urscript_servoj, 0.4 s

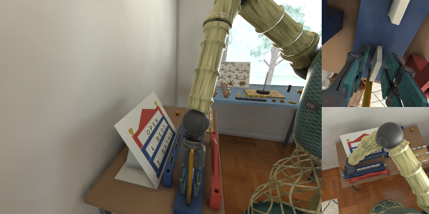R joints 126 -12 31 105 -25 -15 -30, 629 184 48, 3 25 -97, -99 16 1, 30. Torso joints 615. Camera 670 581 515, 13 -91 -39, -99 -13 -2
servoj([2.2011, -0.2081, 0.5464, 1.8374, -0.4446, -0.2598, -0.5207])
rq_move(186)
set_torso([0.615])

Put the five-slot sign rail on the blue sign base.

servoj([2.2695, -0.1637, 0.5805, 1.8605, -0.4345, -0.3320, -0.5269])
rq_move(179)
